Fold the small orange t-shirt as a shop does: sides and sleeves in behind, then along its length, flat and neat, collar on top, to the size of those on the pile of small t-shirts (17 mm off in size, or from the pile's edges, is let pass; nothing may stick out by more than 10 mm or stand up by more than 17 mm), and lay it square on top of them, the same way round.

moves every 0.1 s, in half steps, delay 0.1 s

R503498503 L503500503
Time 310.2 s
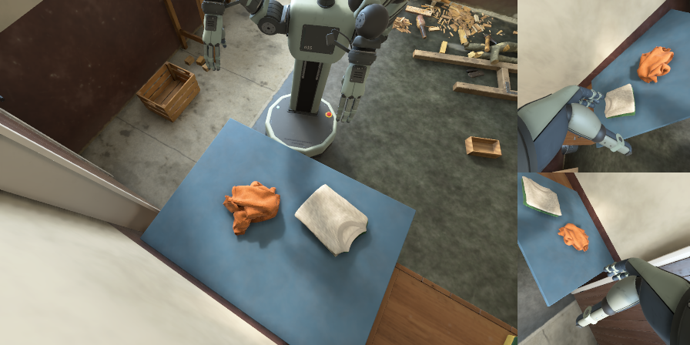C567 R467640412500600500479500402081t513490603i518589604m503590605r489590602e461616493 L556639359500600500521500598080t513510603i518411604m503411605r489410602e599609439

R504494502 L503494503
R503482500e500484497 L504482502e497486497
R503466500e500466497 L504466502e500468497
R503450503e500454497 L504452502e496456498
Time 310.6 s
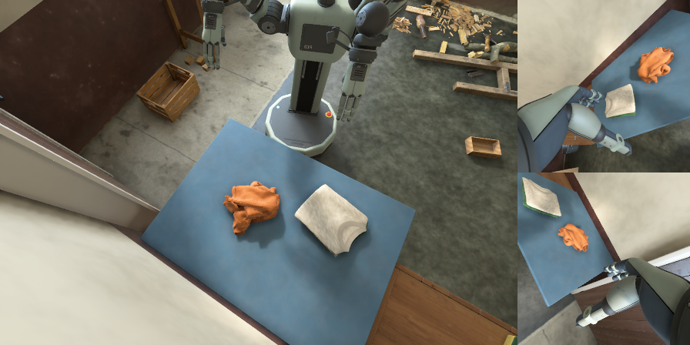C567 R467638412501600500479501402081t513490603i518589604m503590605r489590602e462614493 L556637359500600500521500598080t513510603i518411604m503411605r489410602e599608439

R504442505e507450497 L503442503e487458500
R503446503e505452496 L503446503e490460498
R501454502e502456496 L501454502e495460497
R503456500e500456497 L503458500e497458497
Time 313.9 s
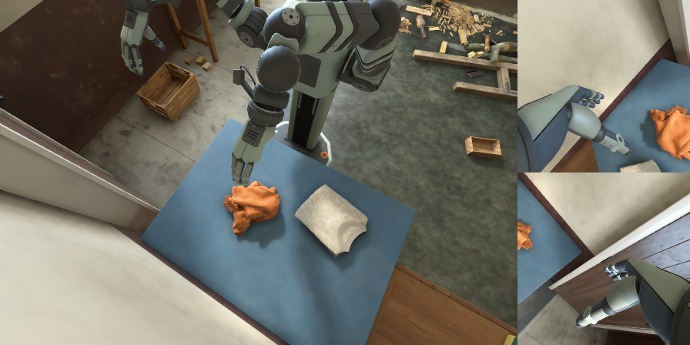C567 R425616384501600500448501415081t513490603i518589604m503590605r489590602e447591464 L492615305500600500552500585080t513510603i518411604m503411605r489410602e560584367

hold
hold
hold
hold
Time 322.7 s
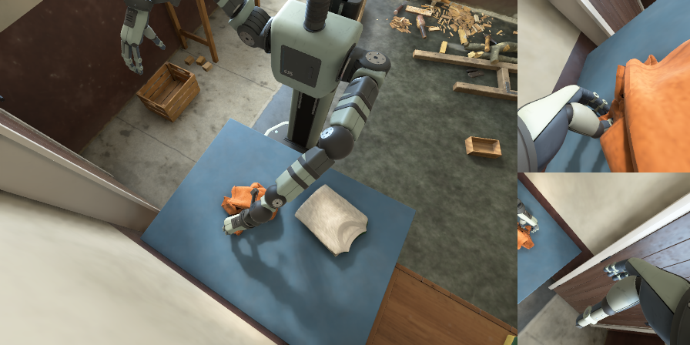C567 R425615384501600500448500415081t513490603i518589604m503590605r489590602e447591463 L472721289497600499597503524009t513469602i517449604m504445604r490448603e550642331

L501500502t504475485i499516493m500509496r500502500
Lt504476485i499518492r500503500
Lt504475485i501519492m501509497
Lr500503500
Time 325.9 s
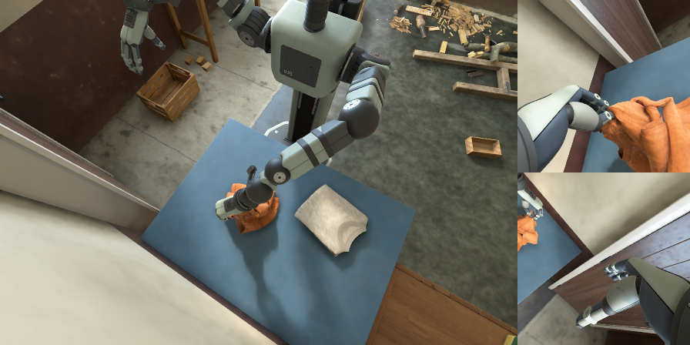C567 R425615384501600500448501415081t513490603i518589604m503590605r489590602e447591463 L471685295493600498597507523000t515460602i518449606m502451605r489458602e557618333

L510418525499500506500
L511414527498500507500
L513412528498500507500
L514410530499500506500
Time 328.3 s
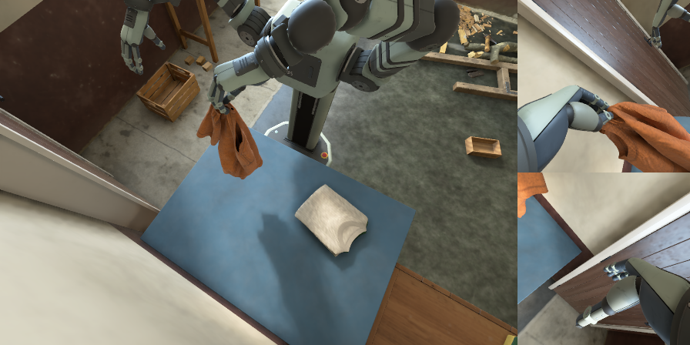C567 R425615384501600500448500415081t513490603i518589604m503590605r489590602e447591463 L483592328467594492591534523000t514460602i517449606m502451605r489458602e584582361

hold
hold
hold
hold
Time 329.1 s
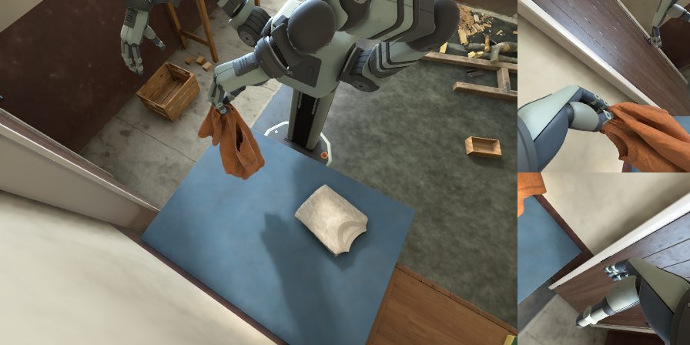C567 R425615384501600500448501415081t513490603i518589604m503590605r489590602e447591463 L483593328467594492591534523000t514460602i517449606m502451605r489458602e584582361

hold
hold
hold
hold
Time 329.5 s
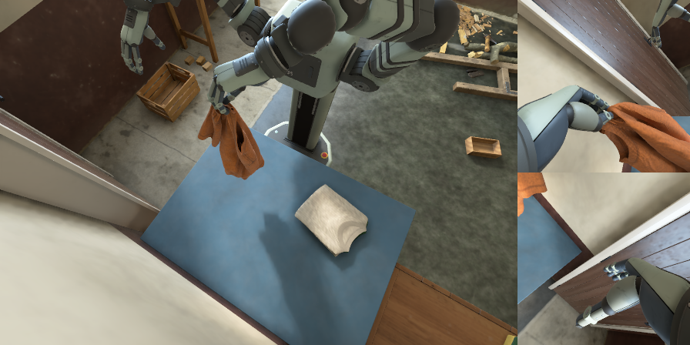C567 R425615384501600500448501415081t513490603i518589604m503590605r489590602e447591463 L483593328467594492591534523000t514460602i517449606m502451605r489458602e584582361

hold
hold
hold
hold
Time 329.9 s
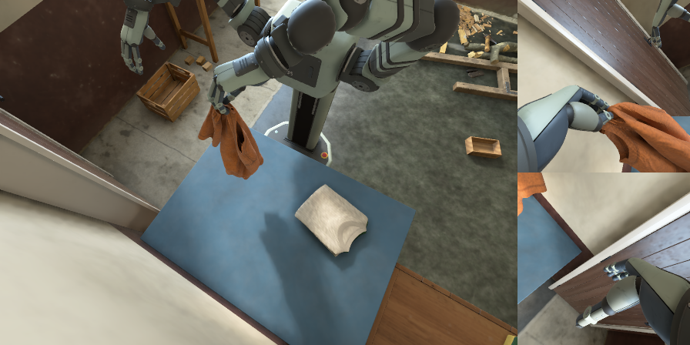C567 R425615384501600500448501415081t513490603i518589604m503590605r489590602e447591463 L483593328467594492591534523000t514460602i517449606m502451605r489458602e584582361

hold
hold
hold
hold
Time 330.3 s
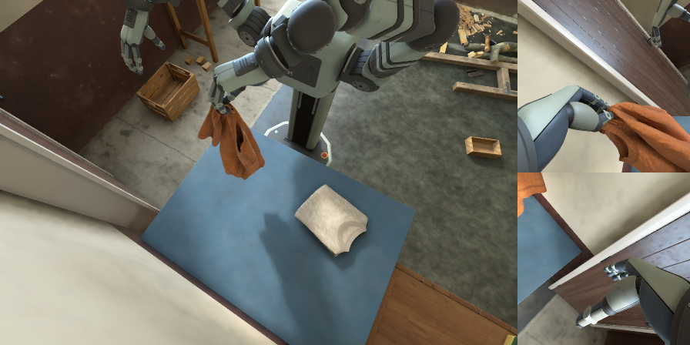C567 R425615384501600500448501415081t513490603i518589604m503590605r489590602e447591463 L483593328467594492591534523000t514460602i517449606m502451605r489458602e584582361

R506504498495498491500 L505500503497512500500
R508510494492498481500t500501500r500499500 L508502507496522495500
R511514491490496475500m500499500 L508502507496526495500
R511516488489496473500t501500500m500499500 L509504508498526494500
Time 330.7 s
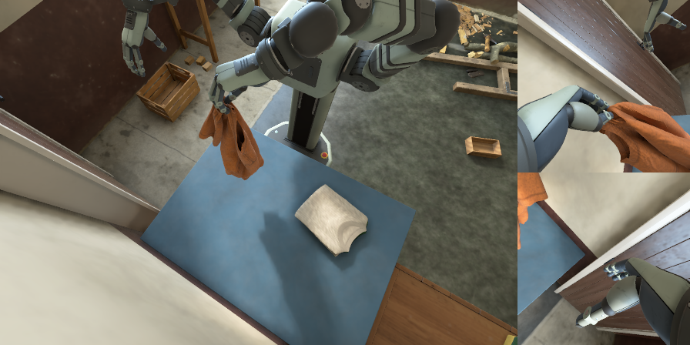C567 R427617383509599497449502414081t513490603i518589604m503590605r489589602e445592464 L484593328468595494594533513000t514460602i517449606m502451605r489458602e584582360

R516518487488496476500t500499500i500499500 L510506510498528494500
R517520486488498476500t500500501m500499500 L512504511496528495500
R519522485488498476500 L514506512496526495500
R520524484488496476500m500499500r500499500 L514508512498526494500
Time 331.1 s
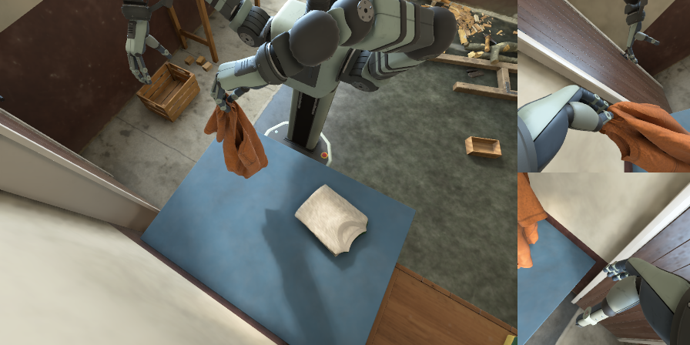C567 R429621380527596489451504413081t513491603i518588604m503588605r489589602e439598465 L485594330471596497595529493000t514460602i517449606m502451605r489458602e583584358

R522526482488496476500 L513508513498528494500
R522528480489496473500t500501501i500499501m500499500r500499500 L513508513496528495500
R522530477489496473500 L514508514496526495500
R525530477488496476500m500499500r500499500 L517510515498526494500
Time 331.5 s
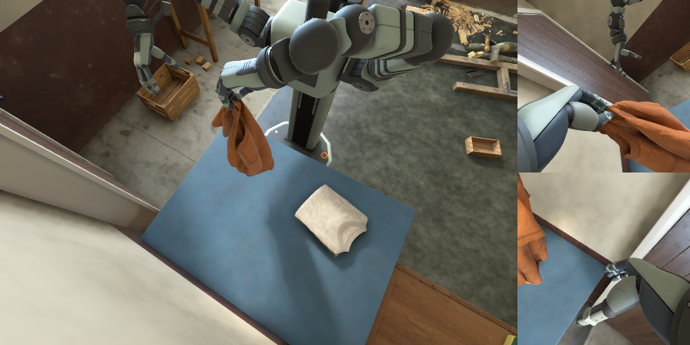C567 R434626376545588483455505411081t513491604i518588605m503588605r490588602e434606467 L487597332474597500593525474000t515460602i517449606m502451605r489458602e582585355

R525530477488496476500 L515510516498528494500
R525532477488496476500i500499500m500499500 L517510515497528493500
R525534477488498476500 L515510516495526494500
R527534476487498474500t500501500 L515510516496526495500
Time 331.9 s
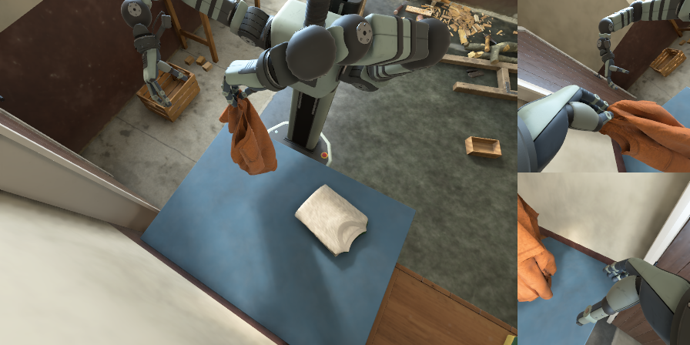C567 R439633370559577478458506409081t513492604i518586605m503587605r490587602e429615468 L490599335479598502588520456000t515460602i517449606m502451605r489458602e580586354

R527532476489496473500 L518510516498528494500
R525530477490496478500 L517508515498526494500
R517518486493498485500 L512506508499516496500
R509506495
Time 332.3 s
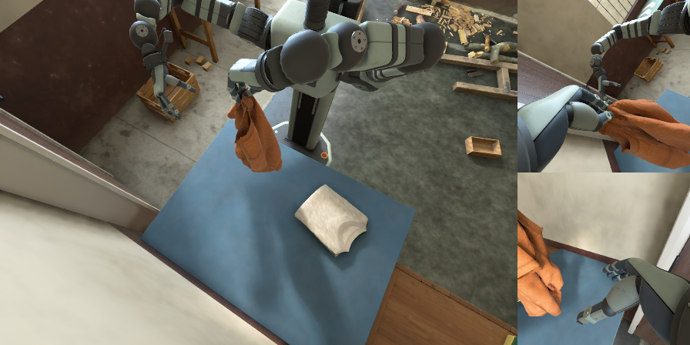C567 R444639365572564474461506408081t513493604i518586605m503587605r490587602e425623469 L493601338484599504579515440000t515460602i517449606m502452605r489458602e579588352

hold
Ri500499500m500499500r500499500
R509508495498500494500 L508502507499508498500
R519522485493498485500 L510508510497518497500
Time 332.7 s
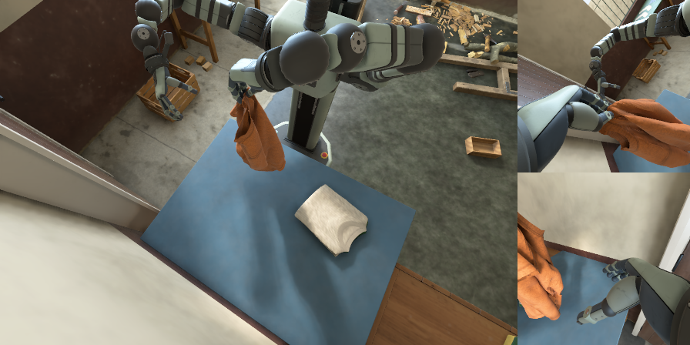C567 R444639365573563473461506408080t513493604i518585605m503586605r490586602e425625469 L493601339484599504578515440000t515460602i517449606m502452605r489458602e578588352

R516524485493498485500 L509508508497518497500
R509510492495498491500 Le492508491
Li499527487
Le494508492
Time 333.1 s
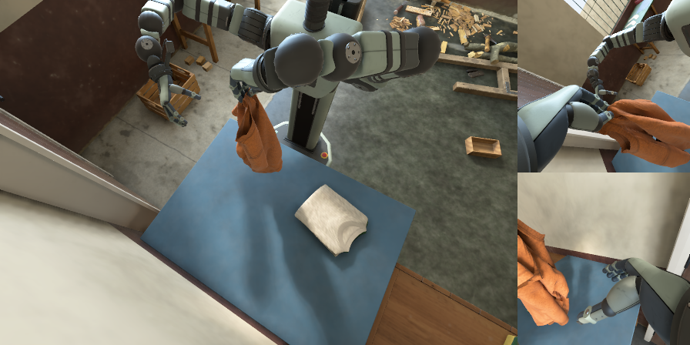C567 R446643362579555472463505407080t513493604i518585605m503586605r490586602e424628469 L494603340486599504572513432000t515460602i517449606m502452605r489458602e577589351

R509504498497500497500 L508500507500504500500
R516518487494498487500 L510506510497514497500e480514485
R516524485493498482500 L510506512497520497500e476518483
R510514490 Le477518485
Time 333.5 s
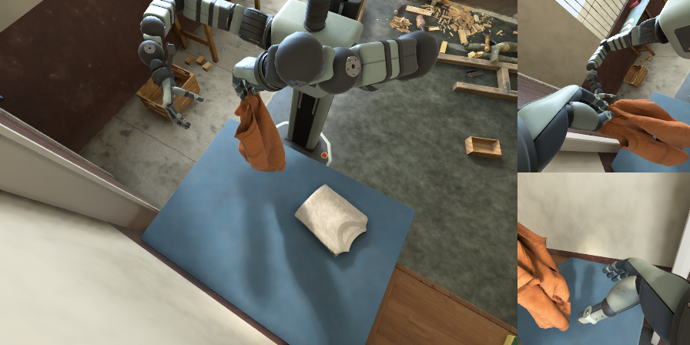C567 R449645361582550472464505407080t513493604i518585605m503586605r490586602e424630469 L495603341488599504568511428000t516460602i518449606m503452605r489458602e576590350

Le482514487
Le480514488
Le477516488
R506502501499500498500t500501500m500499500r500499500 L505500503500504500500
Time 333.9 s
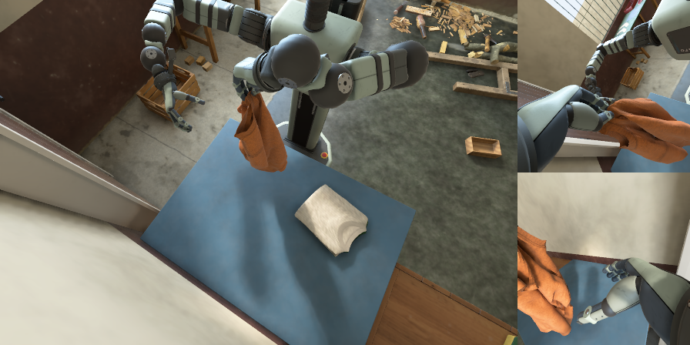C567 R449646360583547471464505407080t513493604i518585605m503586605r490586602e423631468 L496603341488599504566511426000t516460602i518449606m503452605r489458602e573592347

R511514491494498489500 L507504505497512497500
R516522485493498482500 L510508510498518494500
R514516489494498487500 L509504508499514496500e475522484
Le469528484
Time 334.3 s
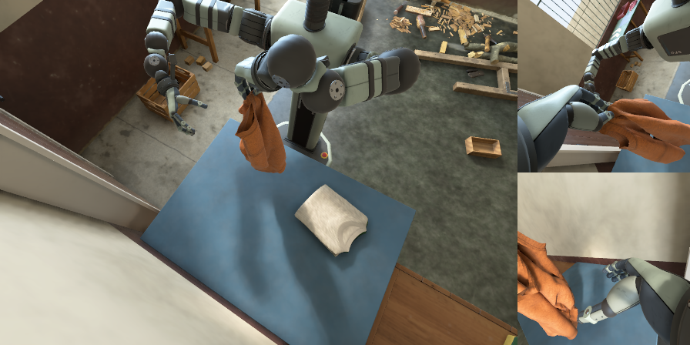C567 R451649358587539470466505406078t513494604i518585605m503585605r490585602e423633468 L496605343491600504559508420000t516460602i518449606m503452605r489458602e570595346

Le467528485
Le467528488
R506502498498500494500i500499500 L505502506500506500500e468524490
R512514490494498487500 L509506508497516497500
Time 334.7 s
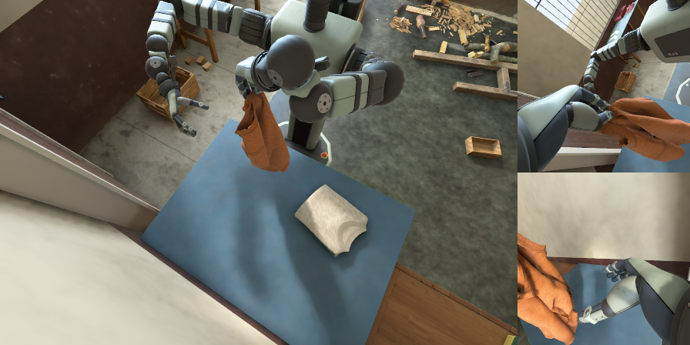C567 R452649357588538470466504406078t513494604i518585605m503585605r490585602e422634468 L497604343491600504558508419000t516460602i518449606m503452605r489458602e564600343

R519524485491498479500m500499500r500499500 L510506510497520497500
R520528484488496476500
R518522488491498479500
hold
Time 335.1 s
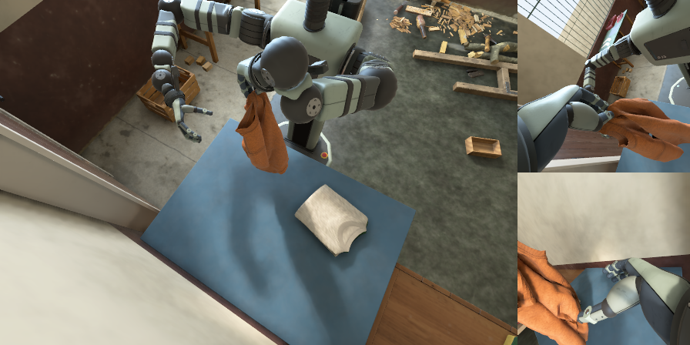C567 R455653354593523470469503405077t513494604i518584605m503584605r490584602e421637465 L498606344493600504550507414000t516460602i518449606m503452605r489458602e561602342

R507500499497500497500
hold
R501498502
hold
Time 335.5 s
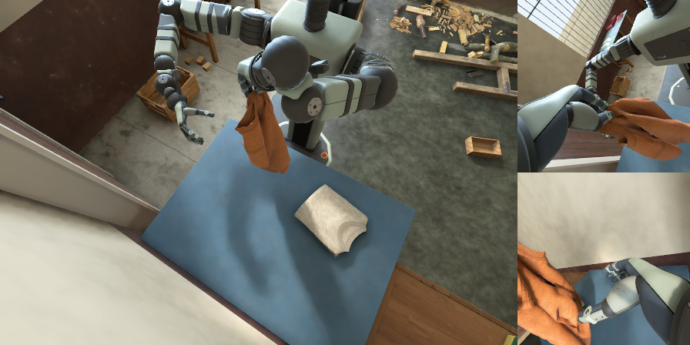C567 R456654354593519470469502405077t513494604i518584605m503584605r490584602e421638464 L498605344493600504550507414000t516460602i518449606m503452605r489458602e562602342

hold
hold
L506500501
hold
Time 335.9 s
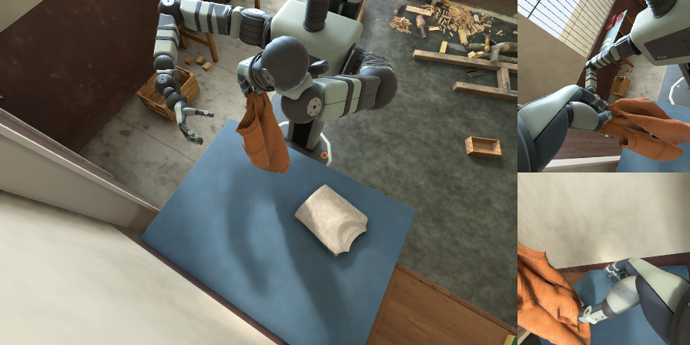C567 R455654354593519470469502405077t513494604i518584605m503584605r490584602e421638464 L498605344493600504550507414000t516460602i518449606m503452605r489458602e561602342

L504500502
hold
hold
hold
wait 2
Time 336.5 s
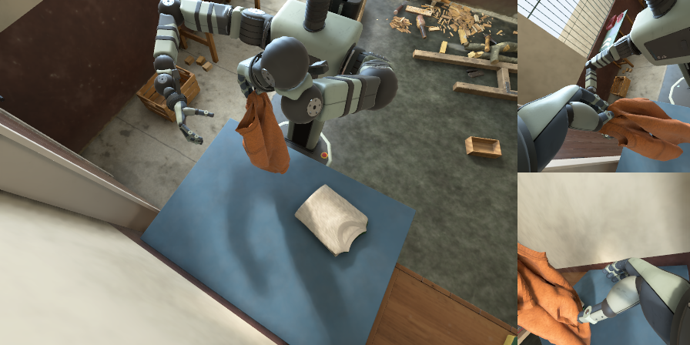C567 R455654354593519470469502405077t513494604i518584605m503584605r490584602e421638464 L498606344493600504550507414000t516460602i518449606m503452605r489458602e562602342

R511498491500492497500t499502500i500498500r500498500
R518498481499482496500t499503500i500497500m500498500
R526498471498478494500t500505501i500497501r500498500
R529498469499480493500t500511501i500494501m500496500r500498500
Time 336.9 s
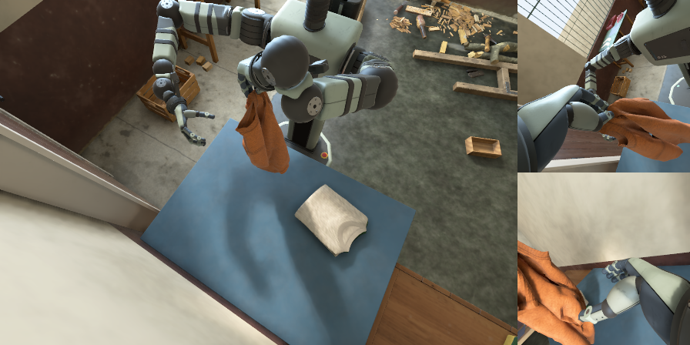C567 R457653351596517477477503403073t512497604i518581605m503583605r490583602e420637460 L498606344493600503550506414000t516460602i518449606m503452605r489458602e562602342

R534496465499480493500t500501500i500499500m500498500
R537494463498480494500t500504500i500497500r500498500
R539494459498478494500t500497499i500501499m500499500
R540494457499478493500t500499500m500498500
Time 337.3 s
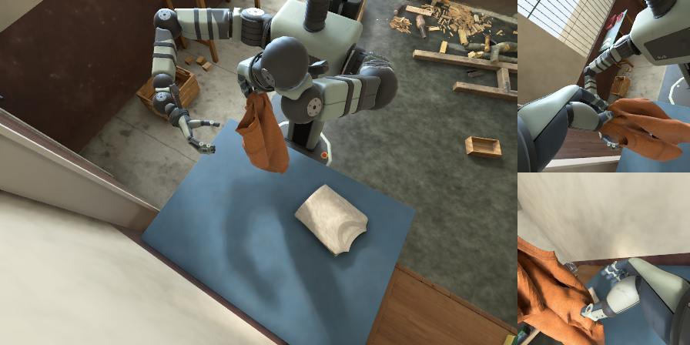C567 R464653344599512492492503400065t513502605i518578606m503581605r490581602e420637447 L498606344493600504550507414000t516460602i518449606m503452605r489458602e562602342

R540494457499480493500i500501500r500498500
R542496456499480493500i500499500m500498500
R539496459499480496500t500503500i500497500m500499500r500498500
R538496461499480496500t500510500i500493500m500498500r500498500
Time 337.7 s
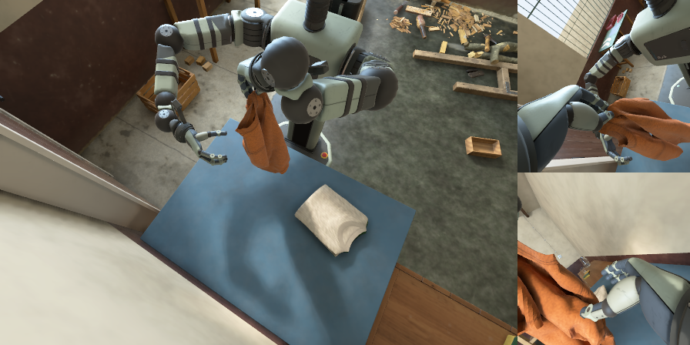C567 R472652335599507507507502400065t513500605i518578605m503579605r490579602e423639431 L498606344493600504550507414000t516460602i518449606m503452605r489458602e562602342

R535494464498480494500t500501500i500499500
R532496469499480493500t500505500i500496500m500496500r500498500
R527496473499480493500t500497500i500502500m500498500
R522498480499482493500
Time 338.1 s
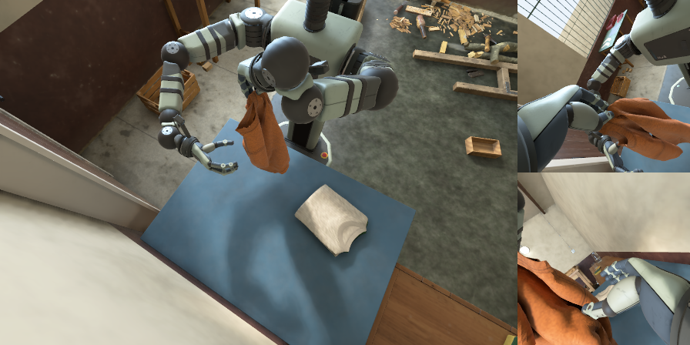C567 R478651328598502522522501402056t513506605i517573605m503576605r490577602e428644417 L498606344493600504550507414000t516460602i518449606m503452605r489458602e562602342

R514498489499488496500i500502500
hold
hold
hold
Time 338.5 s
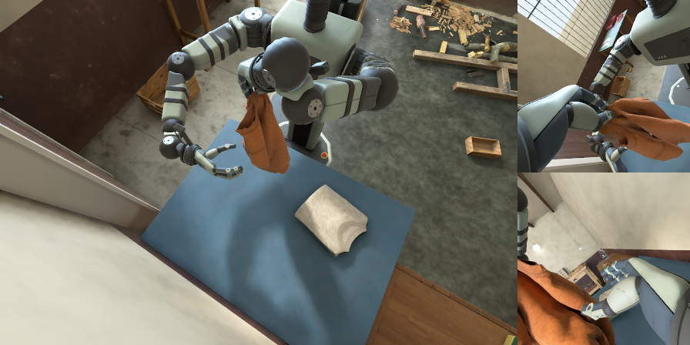C567 R480651326596500529529500404059t513503605i518575605m504575605r490576602e432648410 L498606344493600504550507414000t516460602i518449606m503452605r489458602e562602342

hold
L504500502
R504498502
hold
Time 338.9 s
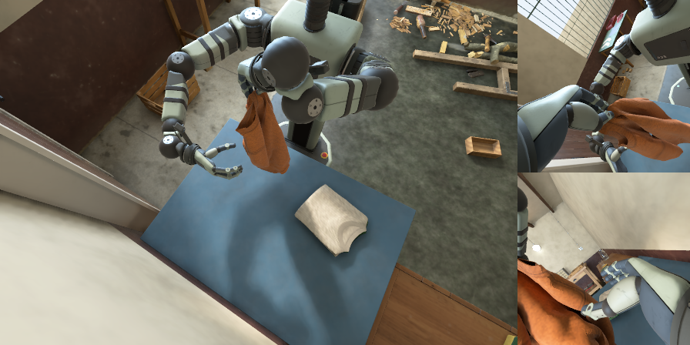C567 R480651326596500529529500404059t513503605i518575605m504575605r490576602e432648410 L498606344493600504550507414000t516460602i518449606m503452605r489458602e562602342

hold
hold
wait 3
R515498506i500499500m500499500r500499500
R529498510t500503500i500497500r500498500
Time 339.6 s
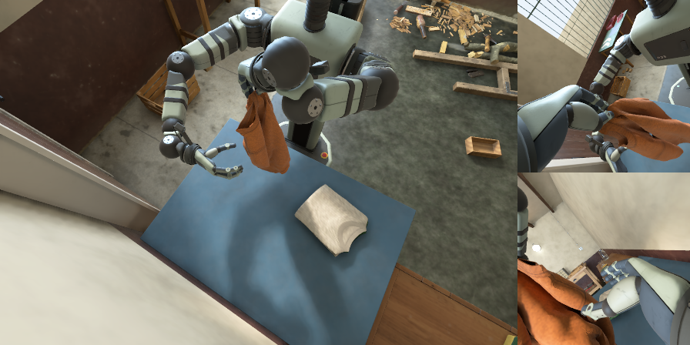C567 R480651326596500529529500404059t513503605i518575605m504575605r490576602e432647410 L498606344493600504550507414000t516460602i518449606m503452605r489458602e562602342

R540498514t501515499i500491500m500495500
R544500516t500501500i500498500m500498500r500498500
R547500516t500501500i500499500m500498500
R543500515t499496500i500502500r500498500
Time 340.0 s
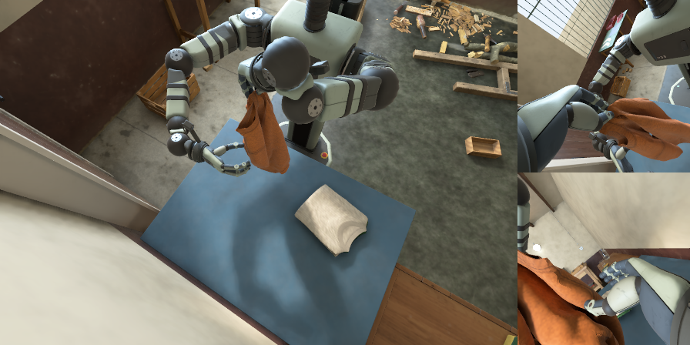C567 R487651328596500529529500404047t513511605i517570605m504572605r490574602e431646412 L498606344493600504550507414000t516460602i518449606m503452605r489458602e562602342

R534500511
R525500508
R515500506t500499500
hold
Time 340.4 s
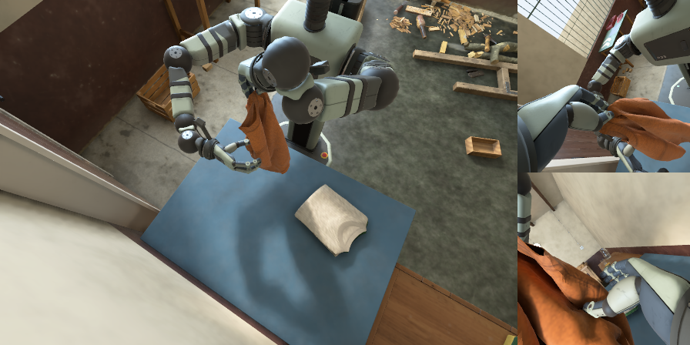C567 R494651330596500529529500404051t512508605i518571605m504572605r490573602e431644413 L498606344493600504550507414000t516460602i518449606m503452605r489458602e562602342

hold
Rt500501500i500498500m500498500r500498500
Rt500499500i500499500m500499500r500496500
Rt501510499i500494500m500497500r500494500
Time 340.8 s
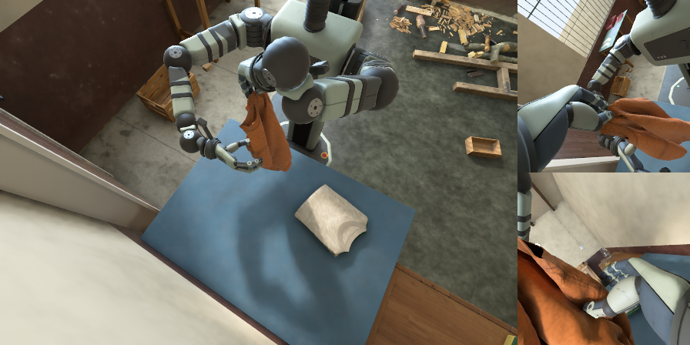C567 R494651331596500529529500404051t512507605i518571605m504571605r490572602e431644413 L498606344493600504550507414000t516460602i518449606m503452605r489458602e562602342

Rt501500500i500499500m500499500r499499500
Rt500501500i500499500r499500500
Rm500499500r500501500
Rt500501500i500498500m500498500r500498500
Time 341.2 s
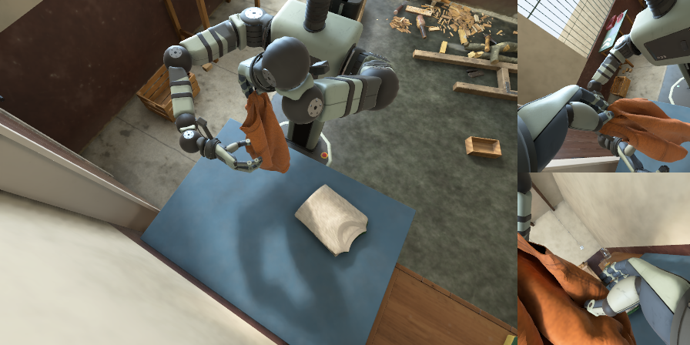C567 R494651331596500529529500404046t513510605i518568605m504570605r489569602e431644413 L498606344493600504550507414000t516460602i518449606m503452605r489458602e562602342

Rt500500499i500499500r500497500
Rt500510499i500494500m500497500r500495500
Rt500501500i500499500m500499500r500499500
Rt500505500i500497500m500498500r500499500
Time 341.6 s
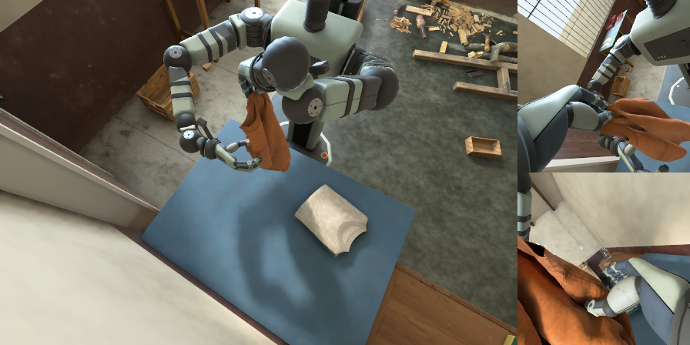C567 R494651331596500529529500404042t513512604i517566605m504567605r489566602e431644413 L498606344493600504550507414000t516460602i518449606m503452605r489458602e562602342

Rt500498500i500501500r500501500
Rt500501500i500498500r500498500
Rt500502500i500498500m500496500r500497500
Rt500509499i500494499m500497499r500495500
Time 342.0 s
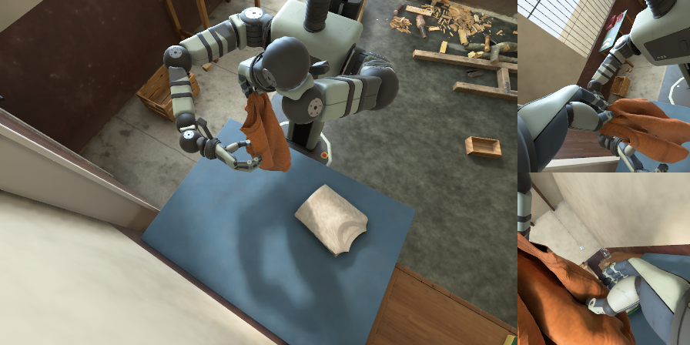C567 R494651331596500529529500404038t513515604i517564605m504566605r489565602e431644413 L498606344493600504550507414000t516460602i518449606m503452605r489458602e562602342

Rt500501500i500499500m500499500r500499500
Rt500502500i500498500m500499500r500499500
Rt501510498i500494499m500496500r500496500
Rt502520495i500488498m500493499r500495500
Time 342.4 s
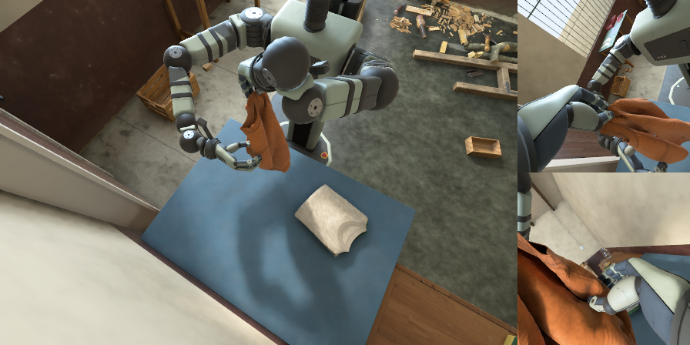C567 R494651331596500529529500404031t513519604i517561605m504563605r489562602e431644413 L498606344493600504550507414000t516460602i518449606m503452605r489458602e562602342

Rt503530488i500482494m500489497r500495500
Rt503528486i499482493m500488496r500495500
Rt502518491i499487495m500491497r500494500
Ri499486495m500494499r500495500
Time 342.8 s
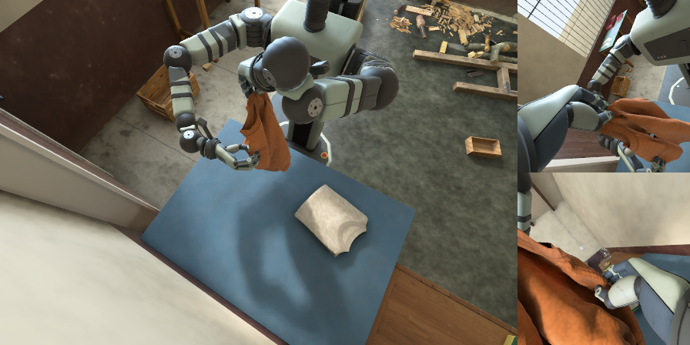C567 R494651331596500529529500404000t514539599i517549603m504553603r489556602e431644413 L498606344493600504550507414000t516460602i518449606m503452605r489458602e562602342

Rt503518490i500483494m500493499r500496500
R501498502t504520488i500481492m500492498r500496500
Rt504521487i501480491m500492497r500496500
Rt503522487i498479491m501491497r500496500
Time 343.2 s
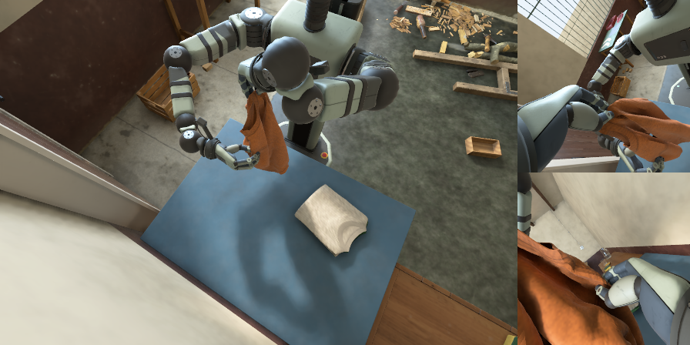C567 R494651330596500529529500404000t514540599i518550604m503550603r489550602e431644413 L498606344493600504550507414000t516460602i518449606m503452605r489458602e562602342

Rt503522486r500497500
Ri497479491m501491497
Rt504523485i497479490m500491496r500498500
Rt504524485i497479490m500491496r500498500
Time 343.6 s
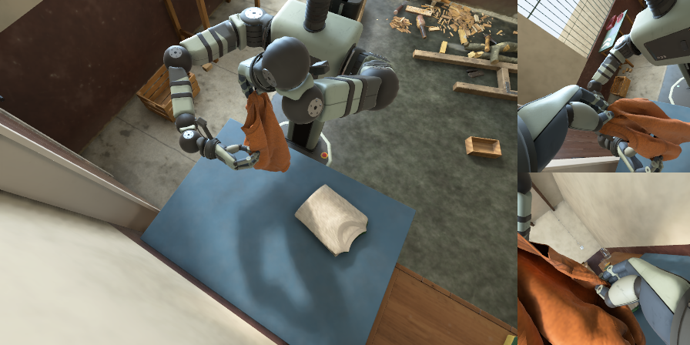C567 R494651330596500529529500404000t514540600i519548605m504548604r489546602e431644413 L498606344493600504550507414000t516460602i518449606m503452605r489458602e562602342

Rm500490496
Ri498478489
Rt505525484r500499500
Ri498477489
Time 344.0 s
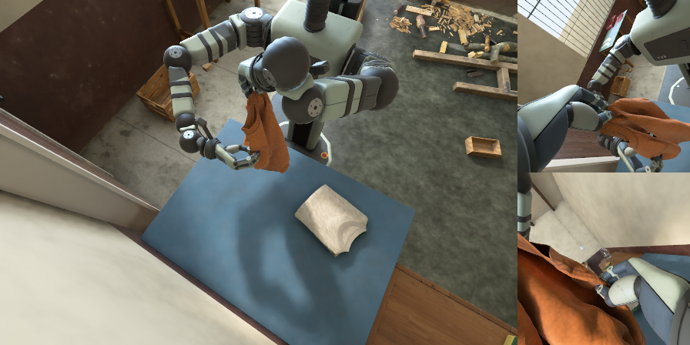C567 R494651330596500529529500404000t513541600i518549605m504548605r489544602e431644413 L498606344493600504550507414000t516460602i518449606m503452605r489458602e562602342

Rt505525484r500499500
Rm500489495
Rr500499500
Rt505526483i499476488
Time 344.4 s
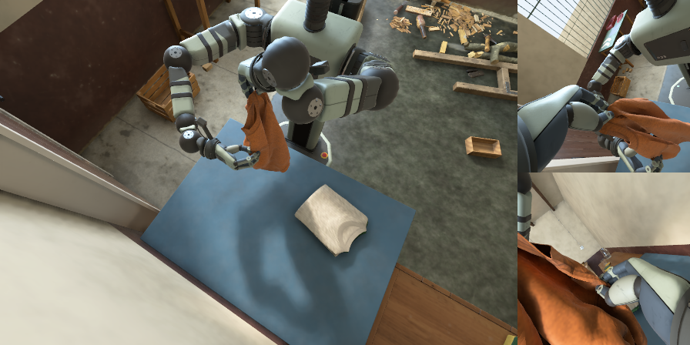C567 R494651330596500529529500404000t512541600i517549606m502547605r489543602e431644413 L498606344493600504550507414000t516460602i518449606m503452605r489458602e562602342

Rr500499500
hold
Rr500499500
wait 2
Rm503489495
R498496504498502504500 L504500502500498500500
R492490509496508514500m502489494 L509500498500490500500e515490503
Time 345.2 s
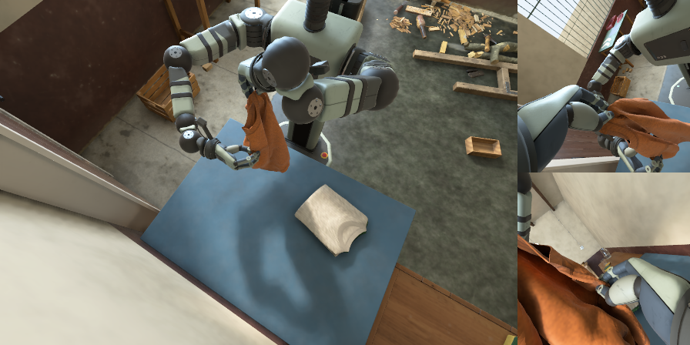C567 R494651330596500529529500404000t512541600i518548605m503547605r489542602e431644413 L498606344493600504551507414000t516460602i518449606m503452605r489458602e562602342

R484482513492516522500i498476488 L512500493502484499500e529482505
R481478518491518528500 L517500492502480499500e535480505
R477476519490518529500t505526483m500488494 L518502491502480499500e532484505
R472474520491518528500 L520502486500480500500
